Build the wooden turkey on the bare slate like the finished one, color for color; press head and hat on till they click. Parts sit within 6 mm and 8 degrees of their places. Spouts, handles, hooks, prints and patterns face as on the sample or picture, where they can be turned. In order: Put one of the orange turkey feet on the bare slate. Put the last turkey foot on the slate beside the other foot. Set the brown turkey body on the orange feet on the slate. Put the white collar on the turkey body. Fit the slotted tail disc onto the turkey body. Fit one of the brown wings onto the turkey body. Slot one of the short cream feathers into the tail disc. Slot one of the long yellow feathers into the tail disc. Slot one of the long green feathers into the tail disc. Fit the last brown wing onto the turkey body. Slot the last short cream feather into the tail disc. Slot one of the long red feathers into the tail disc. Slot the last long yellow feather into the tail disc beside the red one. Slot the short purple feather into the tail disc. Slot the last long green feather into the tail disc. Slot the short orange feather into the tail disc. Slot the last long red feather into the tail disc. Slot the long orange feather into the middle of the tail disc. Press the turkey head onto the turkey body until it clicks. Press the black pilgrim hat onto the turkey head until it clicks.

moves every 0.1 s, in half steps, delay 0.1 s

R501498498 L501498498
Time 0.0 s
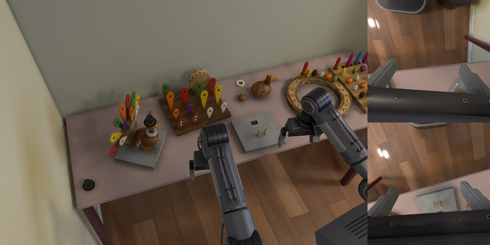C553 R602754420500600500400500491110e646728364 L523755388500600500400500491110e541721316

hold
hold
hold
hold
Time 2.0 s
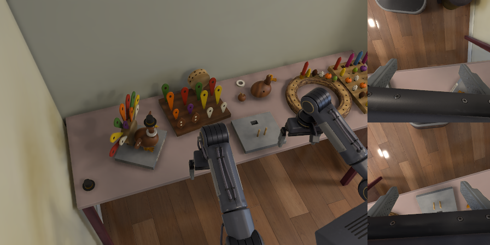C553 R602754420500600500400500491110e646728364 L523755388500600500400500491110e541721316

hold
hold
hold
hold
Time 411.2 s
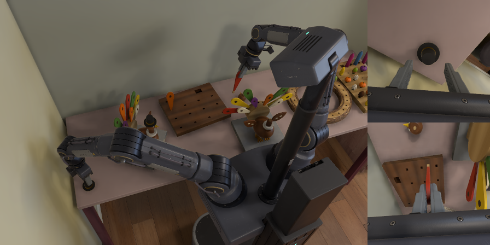C553 R569772523468594491534502406005e628683470 L399813417500600500571500429055e459712391

R585462458493504514500
R587460458493504513500
R587460458493504513500
R585464458493504513500
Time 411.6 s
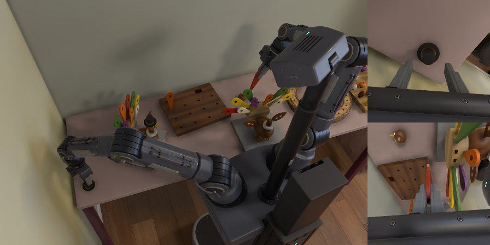C553 R587763514458590487531501405005e642680455 L399813417500600500571500429055e459712391

R580468458495504513500
R568476462496504511500
R551488469495504509500
R528504480496502505500
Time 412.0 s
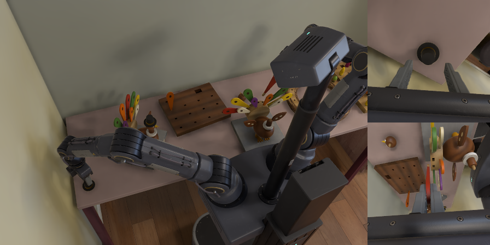C553 R602758506450585486528501404005e648680442 L399813417500600500571500429055e459712392

R508518488
R496522492
R496520494
R497512497
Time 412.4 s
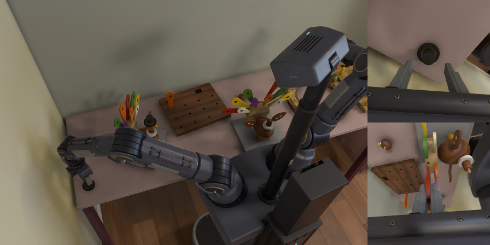C553 R602762504449585486528500404005e648680443 L398813417500600500571500429055e459712392

hold
hold
hold
hold
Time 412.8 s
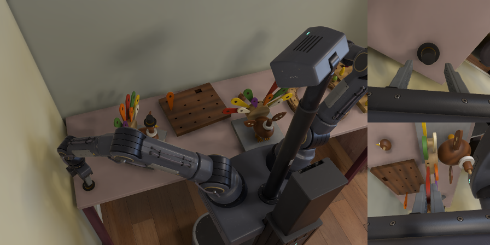C553 R602763504449585486528500404005e648680443 L399813417500600500571500429055e459712392

hold
hold
hold
hold
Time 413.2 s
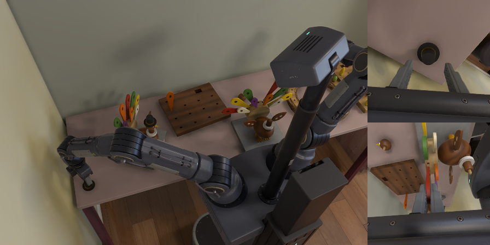C553 R602763504449585486528500404005e648680443 L399813417500600500571500429055e459712392

R503502499
R501504498
R498508499
R497510497
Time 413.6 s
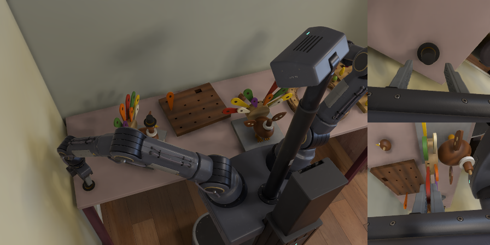C553 R601764504449585486528500404005e648680444 L399813417500600500571500429055e459712392

R497508497
R499508497
R499510497
R499510497
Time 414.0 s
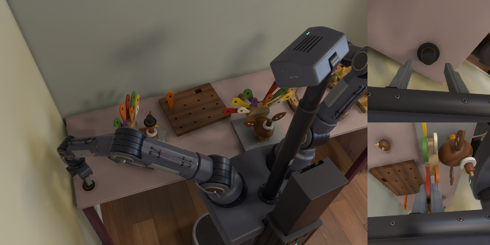C553 R600766504449585486528500404005e648680444 L399813417500600500571500429055e459712392

R497512497
R497514497
R495516496
R495518496
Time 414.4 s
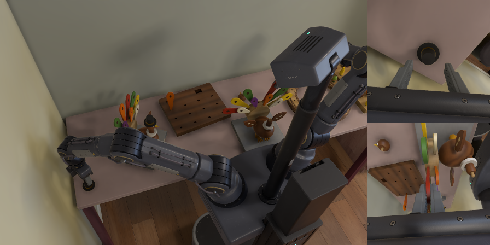C553 R600768503449585486528500404005e647680445 L399813417500600500571500429055e459712392

R495516496
R495516496
R495518496
R497516497
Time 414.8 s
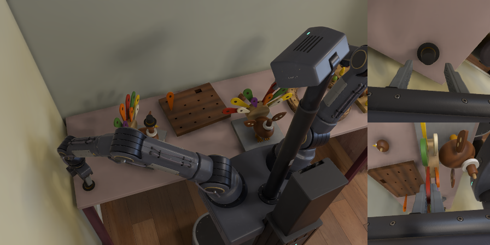C553 R599769503449585486528501404005e647680446 L399813417500600500571500429055e459712392

R503500499500500500500
hold
hold
hold
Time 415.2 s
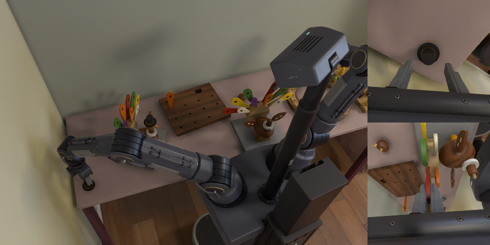C553 R599769503449585486528500404005e647680446 L398813417500600500571500429055e459712392

hold
hold
hold
hold
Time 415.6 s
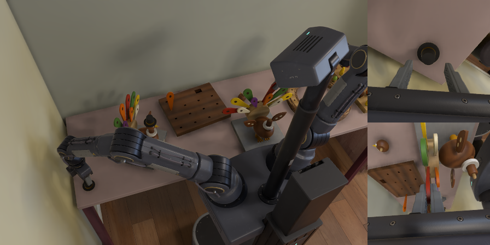C553 R599769503449585486528500404005e647680446 L398813417500600500571500429055e459712392

hold
hold
hold
hold
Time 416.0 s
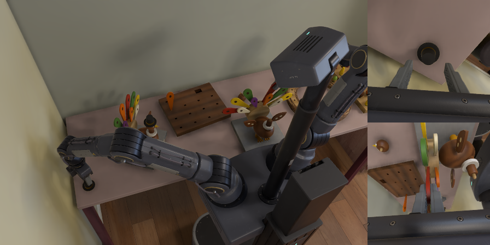C553 R599769503449585486528500404005e647680446 L399813417500600500571500429055e459712392

hold
hold
hold
hold
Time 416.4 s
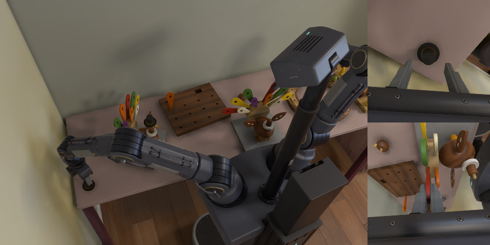C553 R599769503449585486528500404005e647680446 L399813417500600500571500429055e459712392

hold
hold
hold
R503500499500500500510
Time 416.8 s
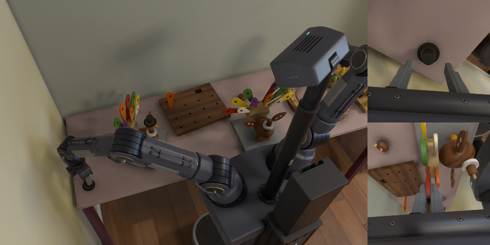C553 R599769503449585486528500404005e647680446 L399813417500600500571500429055e459712392

hold
hold
hold
R505496498
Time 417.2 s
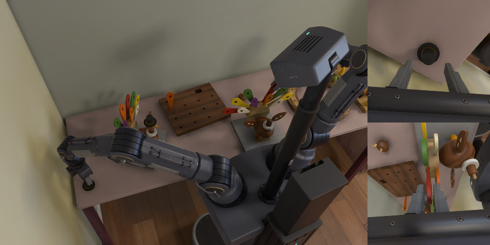C553 R599769503449585485528500404015e647680446 L399813417500600500571500429055e459712392

R509488499
R516476503
R523460506
R520448509500500500508
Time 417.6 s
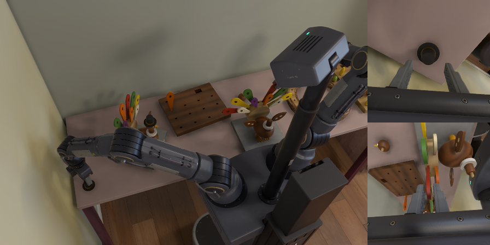C553 R602764504449585486528500404015e648680444 L399813417500600500571500429055e459712392

R496448511
R466454512501498498500
R434462513501496496500
R413470512
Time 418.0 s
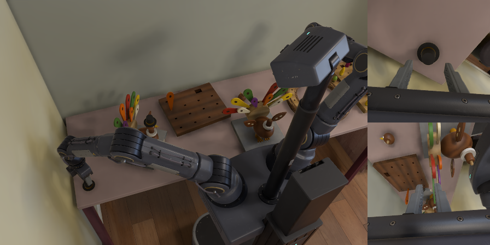C553 R595754507451586485529500404023e648680445 L399813417500600500571500429055e459712392

R403476511499498497500
R397482510499498496500
R399488511501498496500
R399490511501498498500
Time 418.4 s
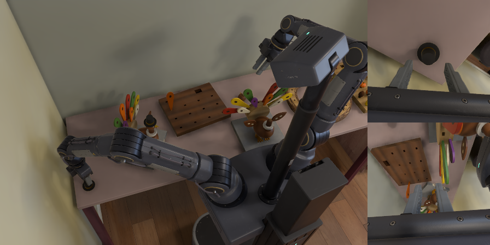C553 R572750510454587484531499405023e641680455 L398813417500600500571500429055e459712392

R397494510501496498500
R399498511501496498500
R399498511501498496500
R396500512
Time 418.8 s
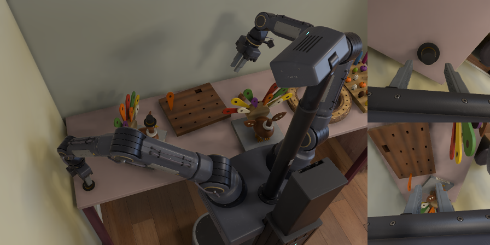C553 R549749513457589483533498406023e627682467 L398813417500600500571500429055e459712392

R396504512501498498500
R401510512501496496500
R402522512
R407534512501498498500
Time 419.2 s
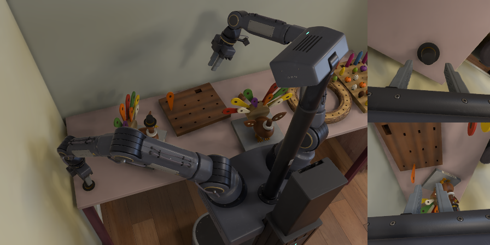C553 R525752516460590483535497406023e609687477 L398813417500600500571500429055e459711391

R413546512501498496500
R416558511501498496500
R423568509501498498500
R429576509501496498500e421556521
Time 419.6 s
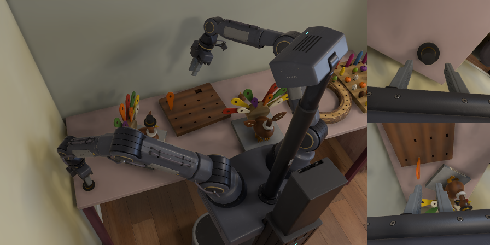C553 R506765519464591482537496407023e591698485 L398813417500600500571500429055e459711391

R434578507
R439576506503498499500
R450570504503498499500
R462560499501500498500
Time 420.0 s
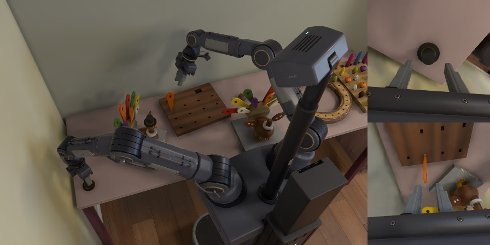C553 R492782520466592482539496408023e576711488 L398813417500600500571500429055e459711391

R478540497500500500500
R491522497
R499508497
hold
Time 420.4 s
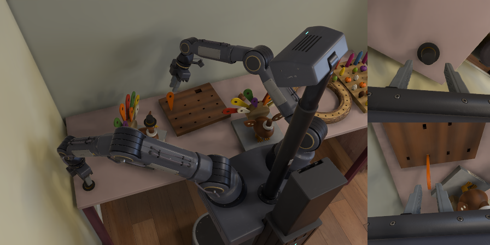C553 R488789520466592482539496408023e572716489 L398813417500600500571500429055e459711391

hold
hold
hold
hold
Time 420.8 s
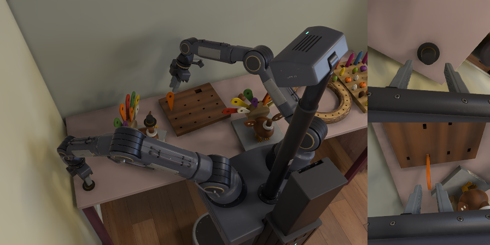C553 R488788520466592482539496408023e572715489 L398813417500600500571500429055e459711391

hold
hold
hold
hold
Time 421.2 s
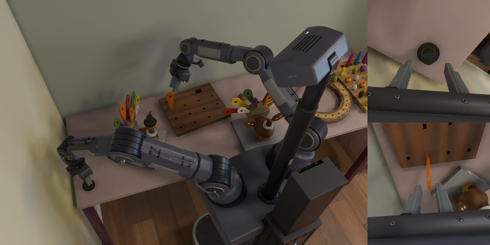C553 R488788520466592482539496408023e572715489 L398813417500600500571500429055e459711391

hold
hold
hold
hold
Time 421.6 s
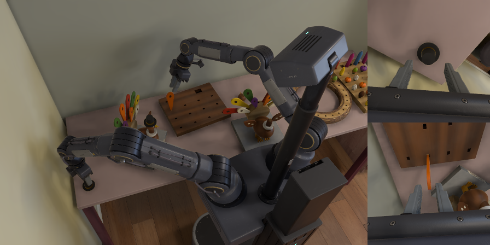C553 R488788520466592482539496408023e572715489 L398813417500600500571500429055e459711391

hold
hold
hold
R502506494502498501500
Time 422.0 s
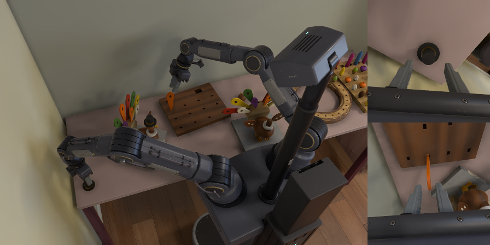C553 R488788520466592482539496408023e572715489 L398813417500600500571500429055e459711391

R499512491504498501500
R496522488506498502500
R494530487506496502500
R491534488
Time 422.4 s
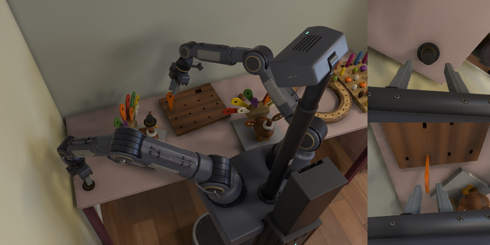C553 R487793518466593484541500409023e571716488 L398813417500600500571500429055e459711391

R491536490
R492526493
R495518496
hold
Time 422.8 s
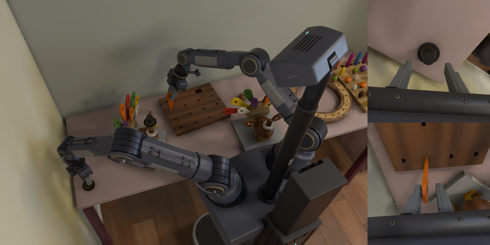C553 R484800516466593484541500409023e569719488 L398813417500600500571500429055e459711391

hold
R503498499502500501476
hold
hold
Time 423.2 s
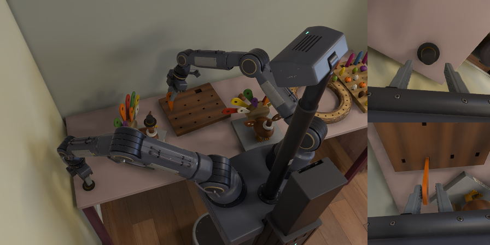C553 R484800516466593485541501409023e569719488 L398813417500600500571500429055e459711391

hold
hold
hold
R504496499
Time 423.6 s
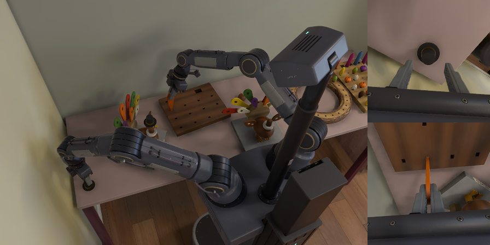C553 R484800516466593485541501409005e569719488 L398813417500600500571500429055e459711391

R504486499
R503472499
R503448499
R504424499
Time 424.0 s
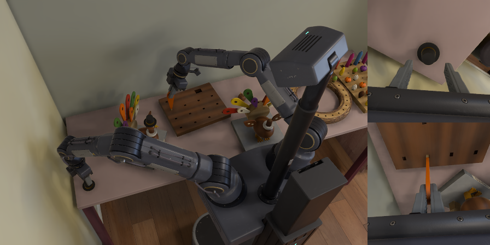C553 R484794516466593485541501409005e570716487 L398813417500600500571500429055e459711391

R510406497
R519396494
R530392493500502500500
R536396494500504500500
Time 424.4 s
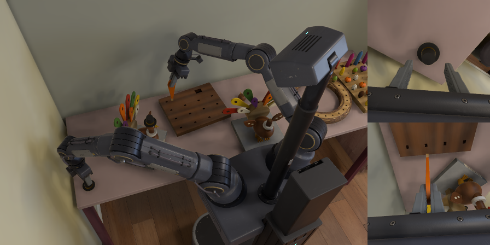C553 R488772516465593486541501409005e575707484 L398813417500600500571500429055e459711391

R543398492
R548398491498502499500
R550400490498504499500
R552404491
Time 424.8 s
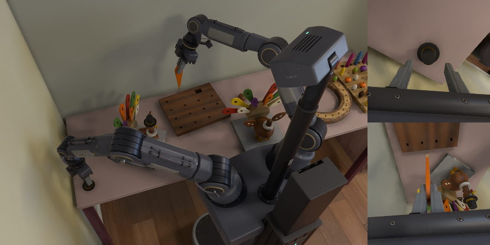C553 R497750514465593486538500408005e584697479 L398813417500600500571500429055e459711391

R559408489500502500500
R568414488500504500500
R581426486500504500500e559460470
R593442484
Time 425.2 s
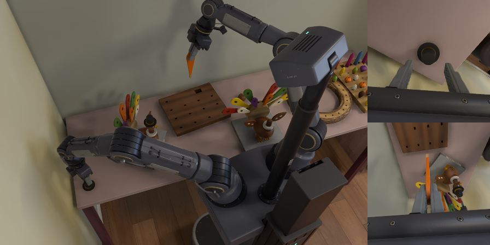C553 R512731511465593487535501407005e597688474 L398813417500600500571500429055e459711391

R600462480500502500500
R608476483500504500500
R610488481498504499500
R611496480499504497500
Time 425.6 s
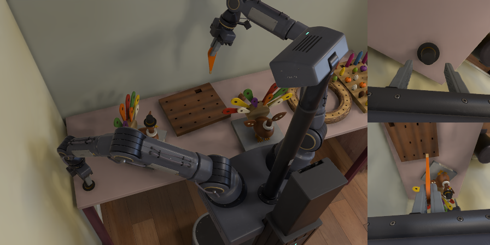C553 R535725507464592488533501406005e617681466 L399813417500600500571500429055e459711391

R608500481
R610500481500502500500
R612500482500502500500
R610502481501504498500
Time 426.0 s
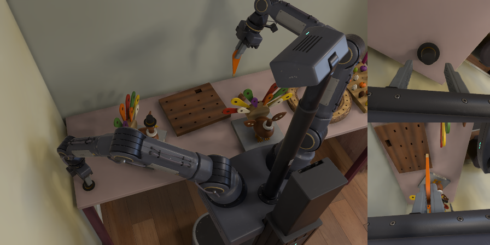C553 R559725503464592489531501405005e636679455 L399813417500600500571500429055e459712391

R608510481
R601522483500502500500
R586542485498502499500
R563560490498502499500
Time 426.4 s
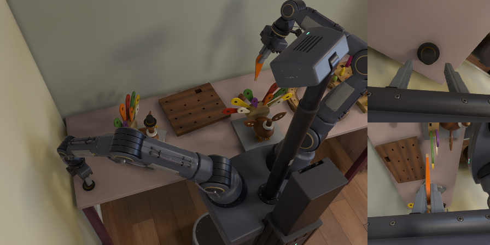C553 R580731499464593489529500404005e650681444 L399813417500600500571500429055e459712392

R535582495501502498500
R513594498
R504592499
R503580499
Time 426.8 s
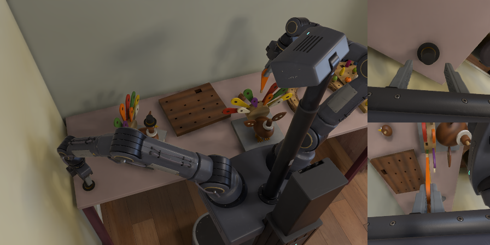C553 R584751499464593490528500404005e650681443 L398813417500600500571500429055e459712392

R503554499
R503534499
R503514499
hold
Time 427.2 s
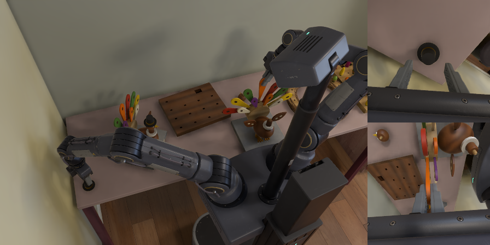C553 R584759499464593490528500404005e649681444 L399813417500600500571500429055e459712392

hold
hold
hold
hold
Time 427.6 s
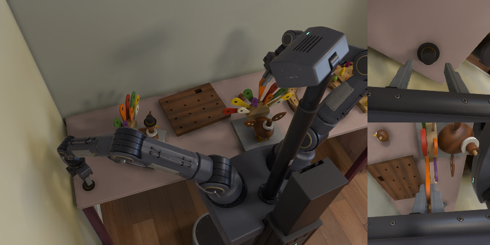C553 R584759499464593490528500404005e649681444 L399813417500600500571500429055e459712392

hold
hold
hold
R503502499
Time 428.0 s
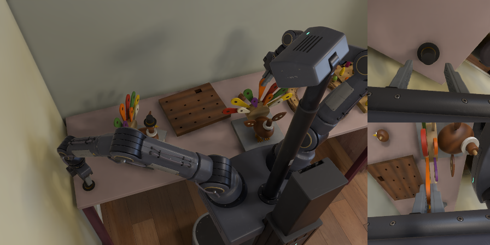C553 R584759499464593490528500404005e649681444 L398813417500600500571500429055e459712392

R503506499
R502510501499502502500
R502510501
R503510499500500500500
